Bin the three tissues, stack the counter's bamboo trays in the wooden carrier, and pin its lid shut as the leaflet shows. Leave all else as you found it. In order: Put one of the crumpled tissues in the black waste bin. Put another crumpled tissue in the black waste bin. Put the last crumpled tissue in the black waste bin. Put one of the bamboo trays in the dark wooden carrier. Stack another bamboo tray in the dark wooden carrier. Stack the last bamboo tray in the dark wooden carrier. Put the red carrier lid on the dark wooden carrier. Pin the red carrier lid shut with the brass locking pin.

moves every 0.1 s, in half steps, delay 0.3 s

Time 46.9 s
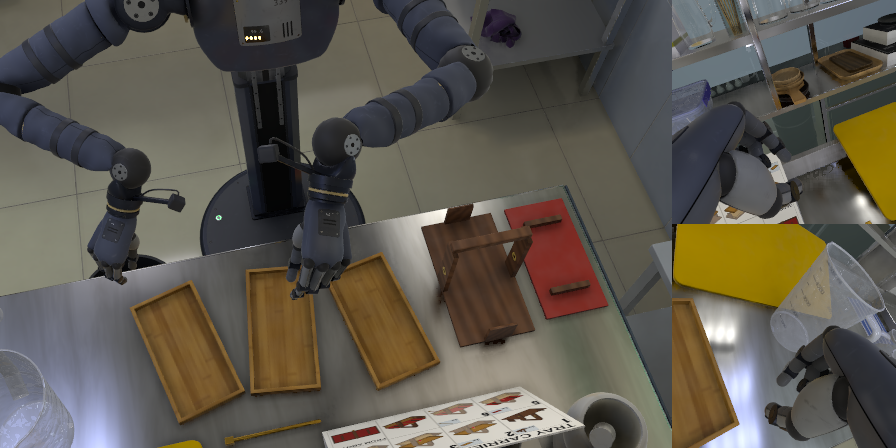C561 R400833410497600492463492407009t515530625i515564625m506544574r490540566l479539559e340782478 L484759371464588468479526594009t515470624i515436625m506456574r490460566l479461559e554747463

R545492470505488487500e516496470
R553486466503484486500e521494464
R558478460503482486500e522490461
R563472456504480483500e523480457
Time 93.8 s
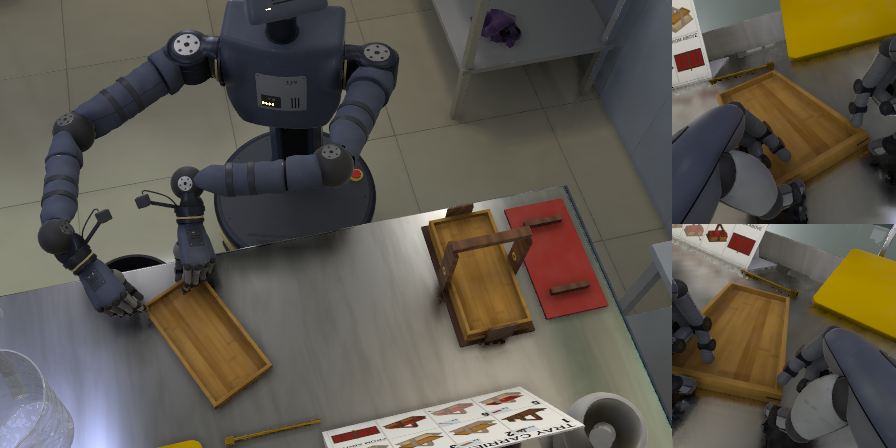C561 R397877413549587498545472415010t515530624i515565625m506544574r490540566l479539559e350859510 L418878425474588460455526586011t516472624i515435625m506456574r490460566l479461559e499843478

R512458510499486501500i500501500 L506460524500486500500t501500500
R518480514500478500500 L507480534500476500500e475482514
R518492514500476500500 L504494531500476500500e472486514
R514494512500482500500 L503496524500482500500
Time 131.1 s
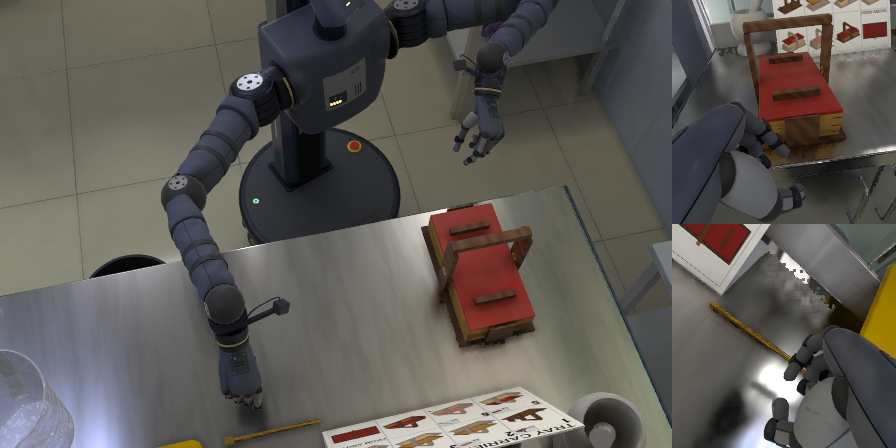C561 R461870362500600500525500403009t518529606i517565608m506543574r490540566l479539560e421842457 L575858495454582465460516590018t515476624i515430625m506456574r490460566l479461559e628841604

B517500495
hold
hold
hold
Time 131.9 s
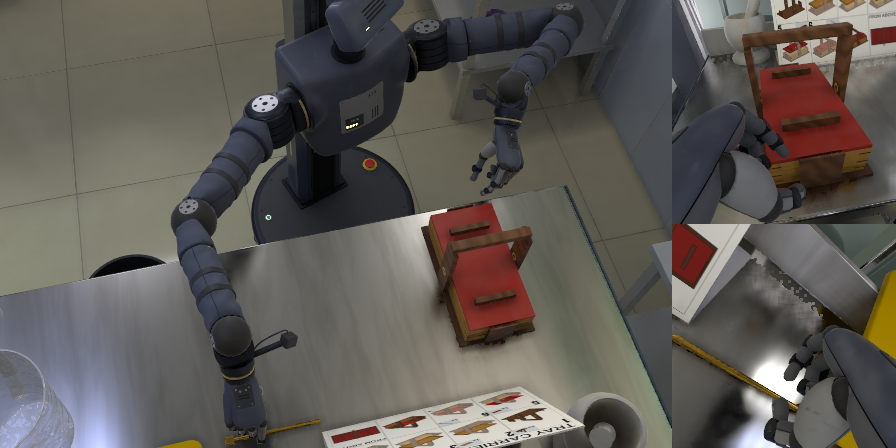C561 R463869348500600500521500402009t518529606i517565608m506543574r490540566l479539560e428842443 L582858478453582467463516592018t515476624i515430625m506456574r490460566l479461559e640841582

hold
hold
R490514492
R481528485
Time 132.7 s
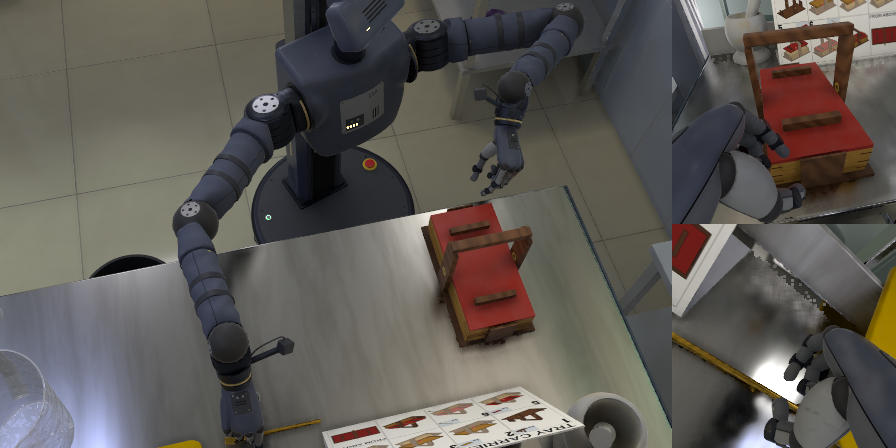C561 R461873346500600500522500402009t518529606i517565608m506543574r490540566l479539560e428843443 L582858478453582467463516592018t515476624i515430625m506456574r490460566l479461559e639841582

R496528498
R500522500
R500514500
hold
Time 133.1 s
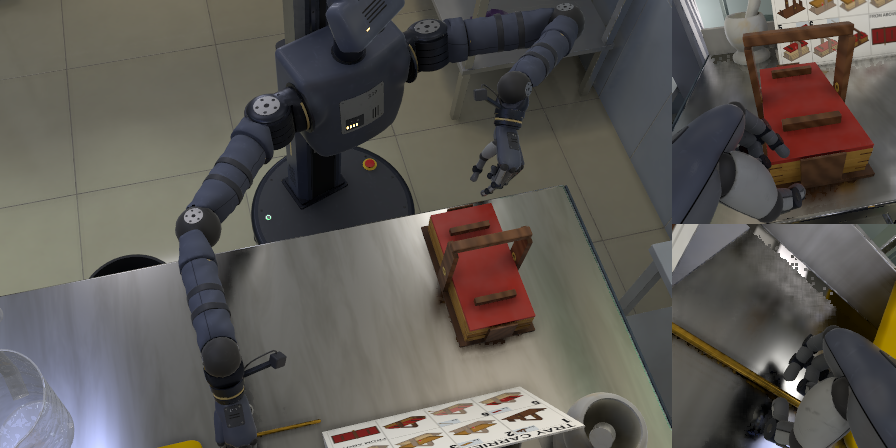C561 R458882343500600500522500403009t518529606i517565608m506543574r490540566l479539560e429846442 L582858478453582467463516592018t515476624i515430625m506456574r490460566l479461559e639841582

hold
Rt500505500i501495500
hold
hold
Ri500496500
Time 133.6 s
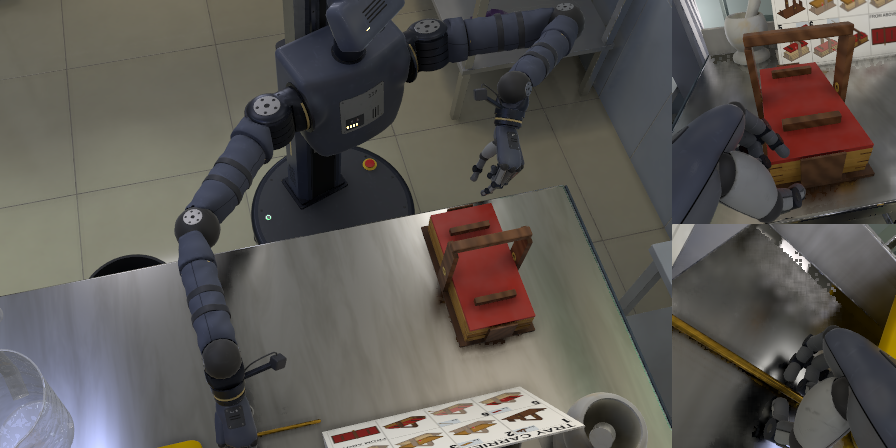C561 R458884343500600500522500403009t518529606i518564607m506543574r490540566l479539560e429848442 L582858478453582467463516592018t515476624i515430625m506456574r490460566l479461559e640841582

Ri500496501
Rt500501500i500496501
Rt500502500i501496501
Rt500503500i501495500
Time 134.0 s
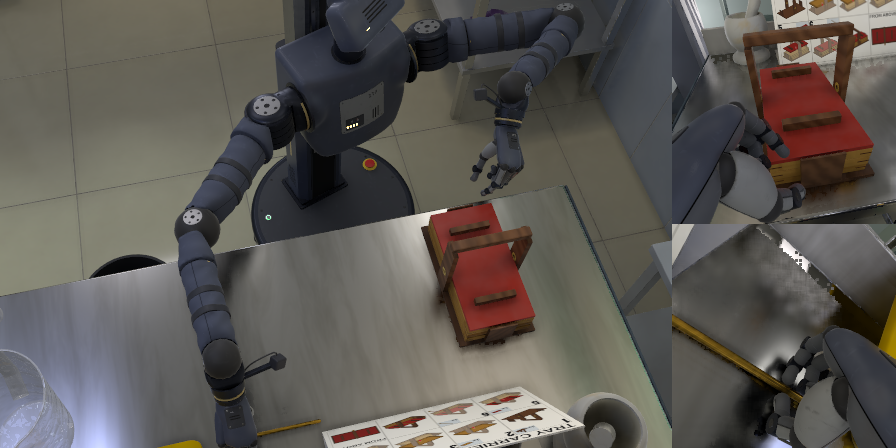C561 R458884343500600500522500403002t518534606i519559607m506543574r490540566l479539560e429848442 L582858478453582467463516592018t515476624i515430625m506456574r490460566l479461559e640841582

Rt500499500i500499500
Rt500501498i500498498m500500499l500500499
Rt500504497i500496497m500500497r500500497l501500497
Rt501506497i501495497
R500498500m500500497r500500497
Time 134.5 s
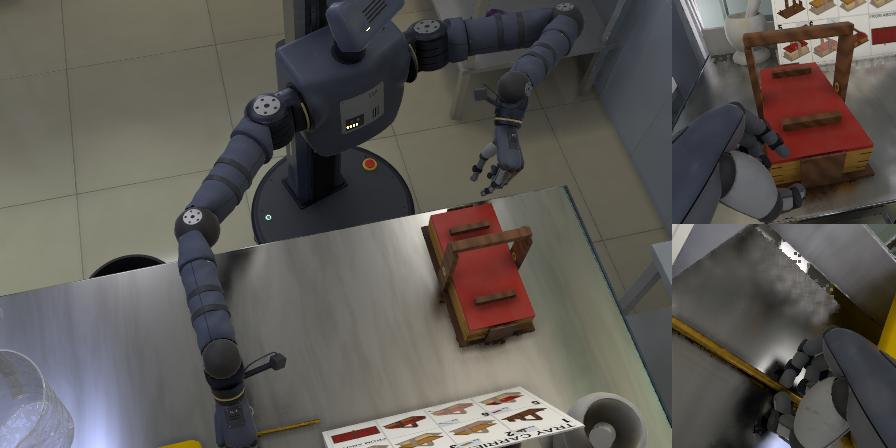C561 R458884343500600500522500403000t518536607i519555608m506543574r490540566l479539560e429848442 L582858478453582467463516592018t515476624i515430625m506456574r490460566l479461559e640841582

R500492500500500497500t501506498m500500497r500500497l501500497
R500486500500500494500m500500497
R499480501502500493500i500495498m500500497r500500497
R499478501500500492500m500500497r500500497l500500498
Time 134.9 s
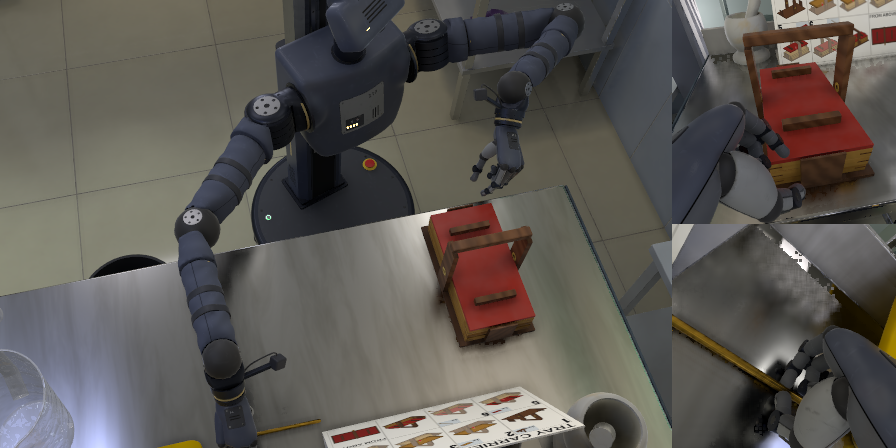C561 R458884343500600500522500403000t518536605i519554607m506543571r490540563l479539557e429848442 L582858478453582467463516592018t515476624i515430625m506456574r490460566l479461559e640841582

R500474500499500490500
R497470500499500487500i501494497m500500497r500501497l500501498
R499468501498500486500
R499468501498500486500
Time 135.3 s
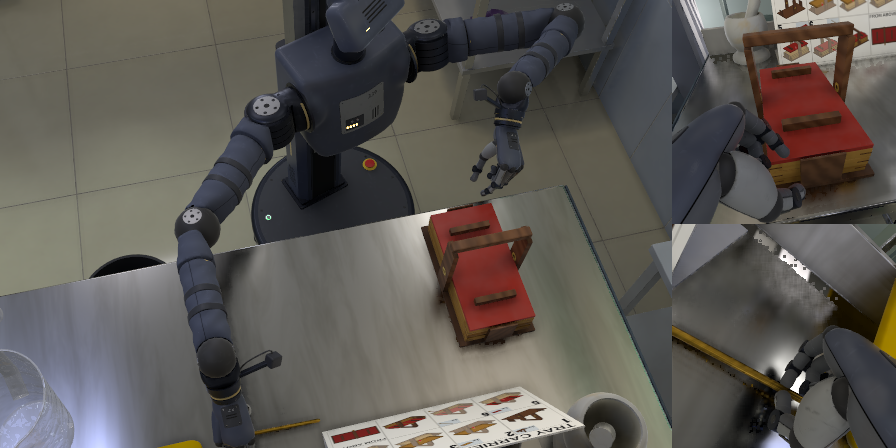C561 R458881343505600501522500403000t518537606i519555608m506543568r490540560l479539554e429847442 L582858478453582467463516592018t515476624i515430625m506456574r490460566l479461559e640841582

R497468503498498486500t500506497m500501498r499501499l500501499
R495470513499498484500
R489472529499500482500
R484472547501500477500i501494497m500501499r500501499l500501499
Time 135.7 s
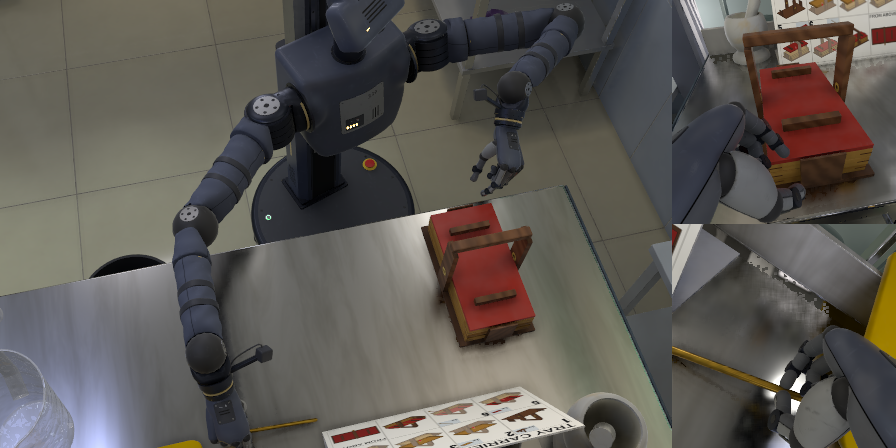C561 R458875343515599499522496403000t518536606i519554608m506543565r491541557l479540552e428846442 L582858478453582467463516592018t515476624i515430625m506456574r490460566l479461559e640841582

R480474561504498475500e430508542
R483478562507498478500e439506542
R488484552505498482500
R493490534503498489500
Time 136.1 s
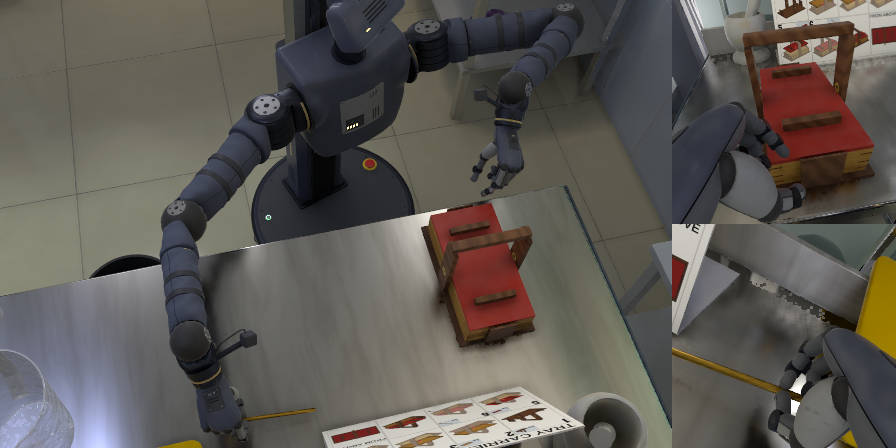C561 R456868349528596499522493403000t518536606i519554608m506545563r490542557l479541552e419847447 L582858478453582467463516592018t515476624i515430625m506456574r490460566l479461559e640841582

R495496515503500494500
hold
hold
hold
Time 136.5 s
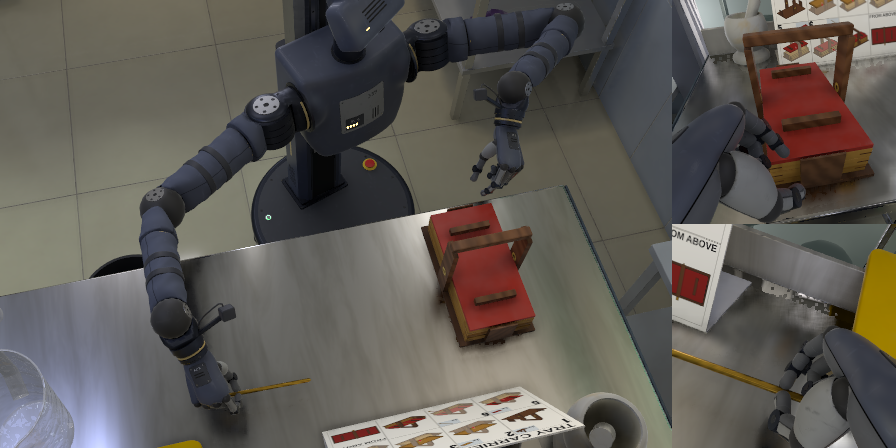C561 R454865360540592502522493403000t518536606i519554608m506545563r490542556l478542551e409849455 L582858478453582467463516592018t515476624i515430625m506456574r490460566l479461559e640841582

R512500513t501511494i502490493m500499501r500501501l500500501
R530500530501500499500t502517490i504485489
R549500548t502518489i504483488m500500501r500501500
R565500560501500499500t502519489
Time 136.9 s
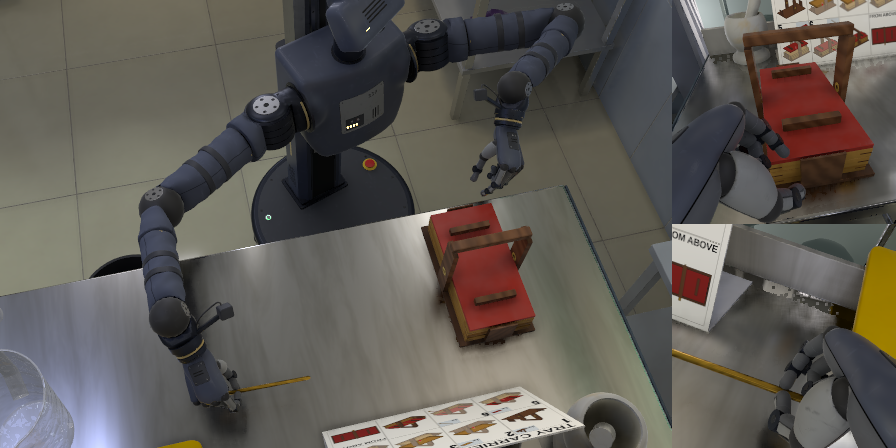C561 R454865360541591503522493403000t518536606i519554608m506545563r490542556l478542551e408849455 L582858478453582467463516592018t515476624i515430625m506456574r490460566l479461559e640841582

R575500570503500497500m500501499l500500499
R577500573504500499500
R579500574504500499500t502518488i504482487
R577500576504500499500
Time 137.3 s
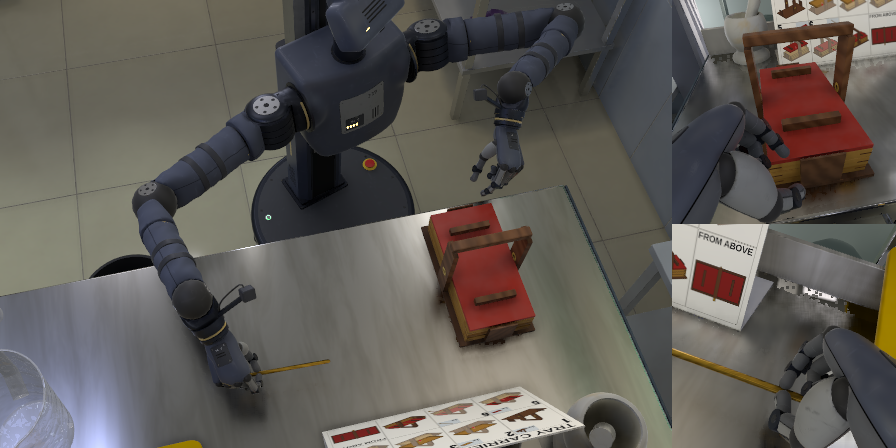C561 R465865371542591504521494403000t518537607i519554609m506545563r490543557l478542552e404850459 L582858478453582467463516592018t515476624i515430625m506456574r490460566l479461559e640841582

R577500576506500497500
R577500573
R579500572503500497500
R579502574503500497500e513490488
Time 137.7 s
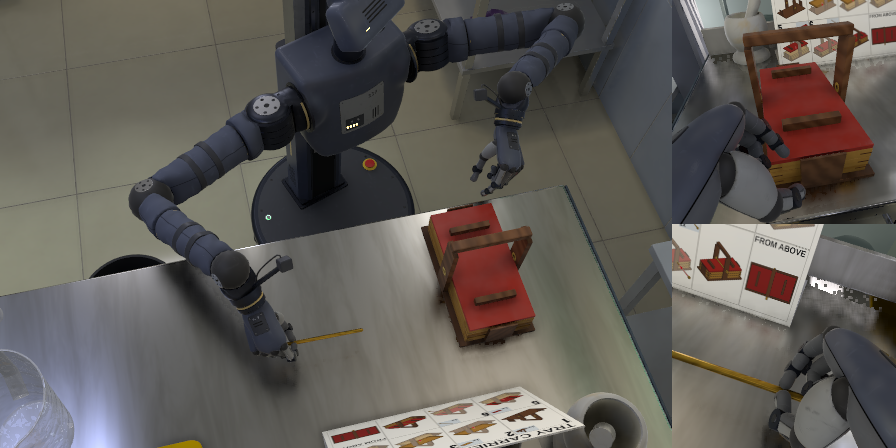C561 R482865388542590506521497402000t518537607i519554609m506545562r490543556l478542551e402851461 L582858478453582467463516592018t515476624i515430625m506456574r490460566l479461559e640841582

R577502573504500499500e521484481
R575500567504500499500
R570500556
R564502544501500499500
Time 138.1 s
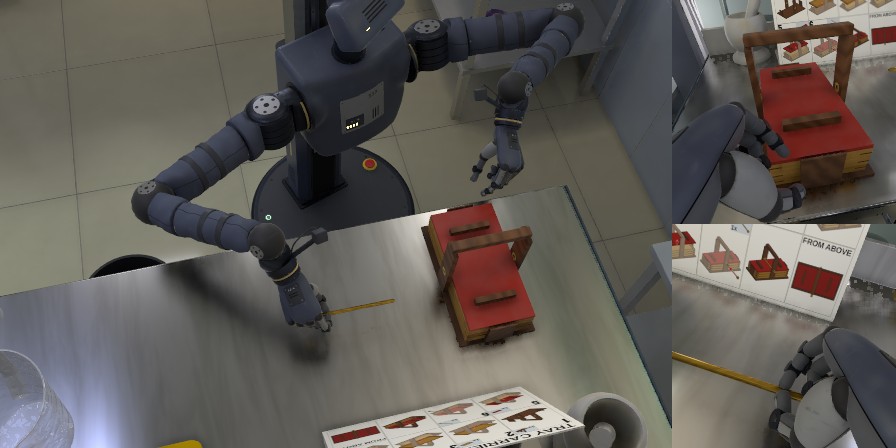C561 R499866404544590508520498402000t518537607i519554609m506545562r490543556l478542551e404850459 L582858478453582467463516592018t515476624i515430625m506456574r490460566l479461559e640841582

R554502532
R541502522
R524500511
hold
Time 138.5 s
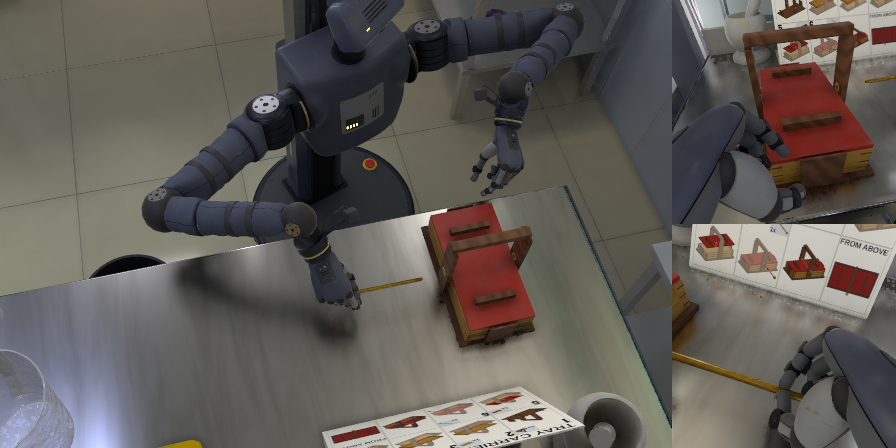C561 R514866415544589509520500402000t518537607i519554609m506545562r490543556l478542551e410847453 L582858478453582467463516592018t515476624i515430625m506456574r490460566l479461559e640841582

hold
hold
hold
hold
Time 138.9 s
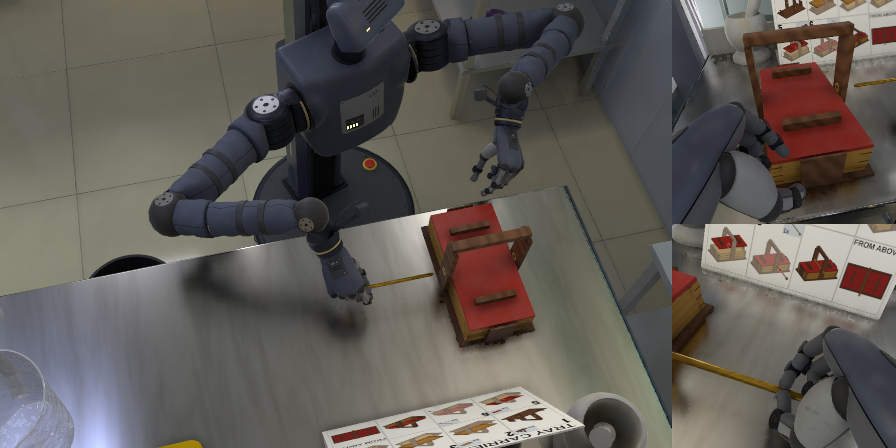C561 R518866417544589509520500402000t518537607i519554609m506545562r490543556l478542551e415846450 L582858478453582467463516592018t515476624i515430625m506456574r490460566l479461559e640841582

R511498503501500499500
R521498505
R524498505500500497500
R518498505
R510498505
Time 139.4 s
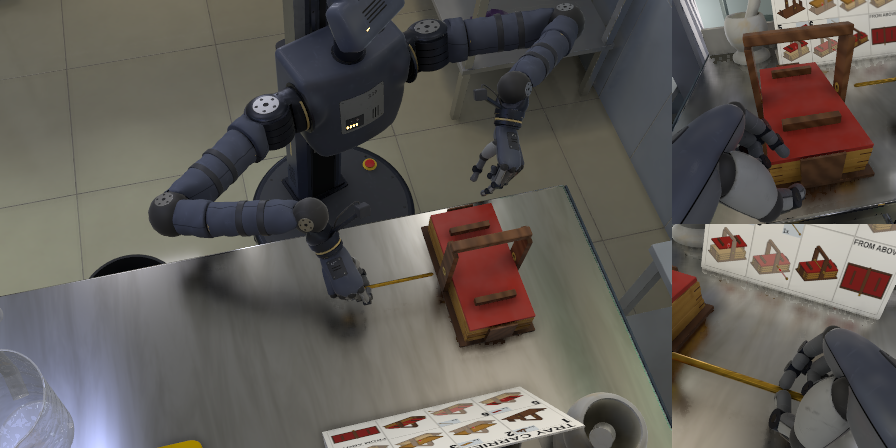C561 R519866417545589509520500402000t518537607i519554609m506545562r490543556l478542551e415846450 L582858478453582467463516592018t515476624i515430625m506456574r490460566l479461559e640841582

Ri504482485
hold
R500500500
hold
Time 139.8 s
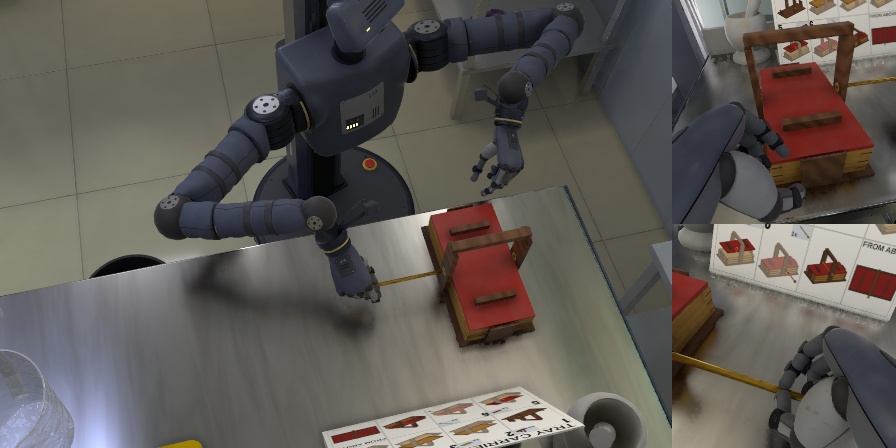C561 R523866418546588509520500402000t518537607i519554609m506545562r490543556l478542551e418846448 L582858478453582467463516592018t515476624i515430625m506456574r490460566l479461559e640841582

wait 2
R504498502500500503500
R513498502
R520500504
R521500505
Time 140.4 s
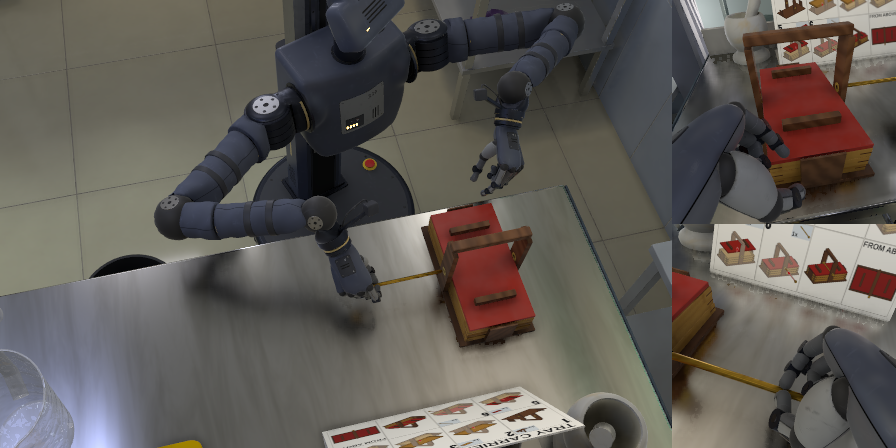C561 R523866418546588509520500402000t518537607i519554609m506545562r490543556l478542551e418846448 L582858478453582467463516592018t515476624i515430625m506456574r490460566l479461559e640841582

R521500505
R518498505
R515498505e512490495
R510498502
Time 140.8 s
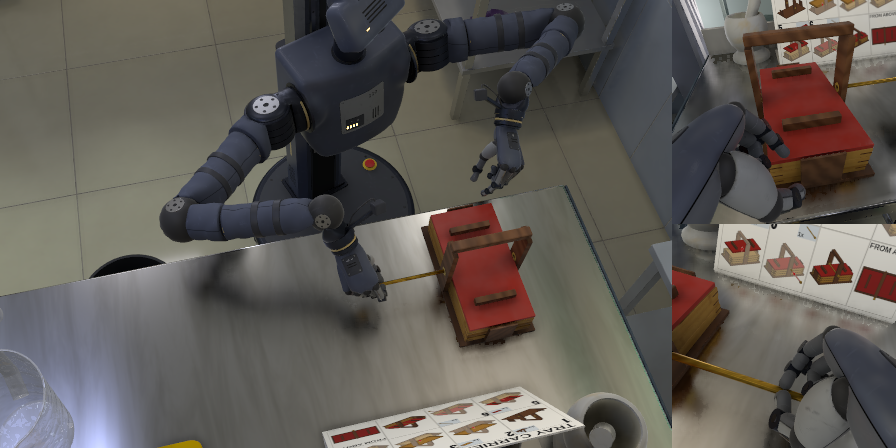C561 R526866419545589509520500402000t518537607i519554609m506545562r490543556l478542551e421845446 L582858478453582467463516592018t515476624i515430625m506456574r490460566l479461559e640841582

R504500502
hold
hold
hold
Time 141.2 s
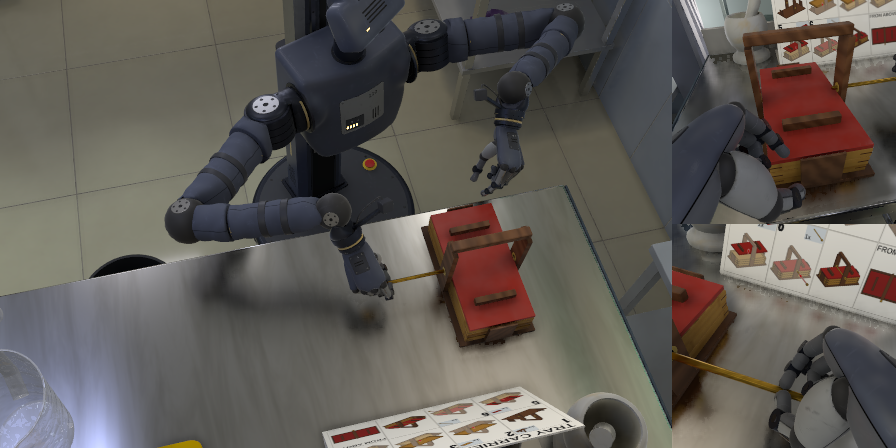C561 R530866420544589509520500402000t518537607i519554609m506545562r490543556l478542551e424843445 L582858478453582467463516592018t515476624i515430625m506456574r490460566l479461559e640841582

R511498503
R525500507500502500500
R535500509
R541500509
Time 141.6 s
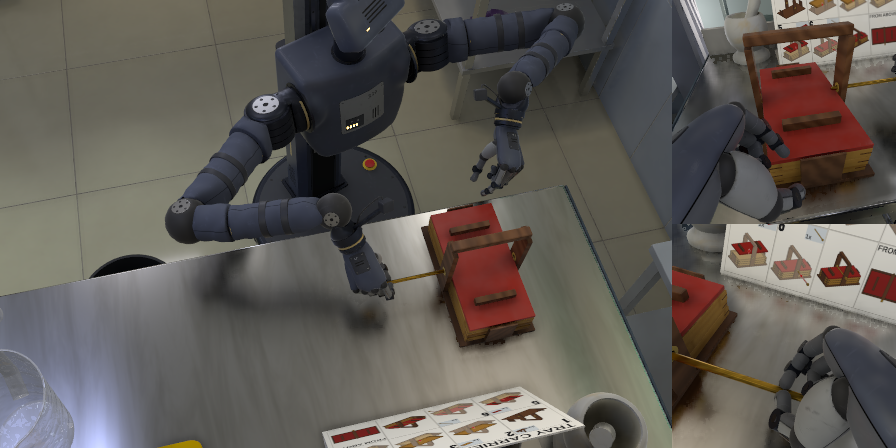C561 R530866420545589509520500402000t518537607i519554609m506545562r490543556l478542551e424843445 L582858478453582467463516592018t515476624i515430625m506456574r490460566l479461559e640841582

R545500511
R548500511
R549498512t503518489
R549498512e549484488
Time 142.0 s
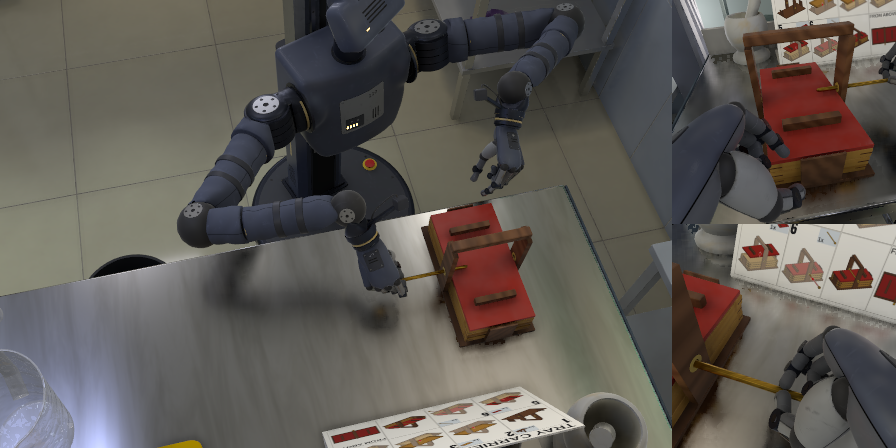C561 R538866422545589509519500402000t518537607i519554609m506545562r490543556l478542551e431842442 L582858478453582467463516592018t515476624i515430625m506456574r490460566l479461559e640841582

R549500512
R548500511
R542500510
R535498509
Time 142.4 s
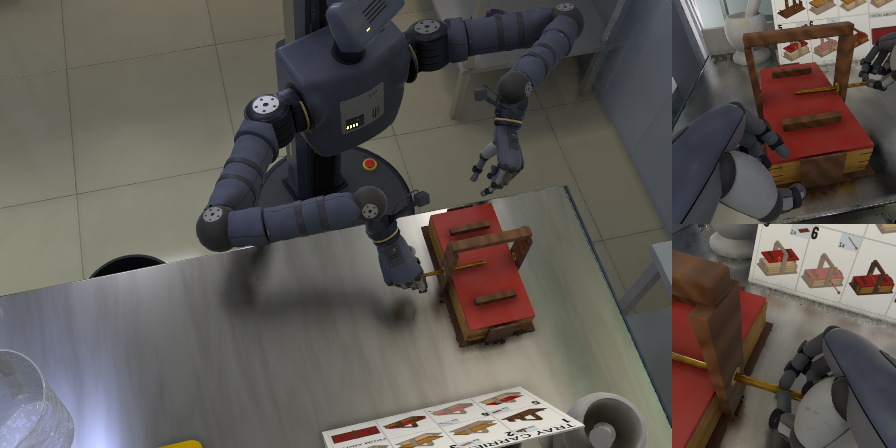C561 R548866424544589509519500402000t518537607i519554609m506545562r490543556l478542551e441840438 L582858478453582467463516592018t515476624i515430625m506456574r490460566l479461559e640841582

R521500505
hold
R500500500
hold
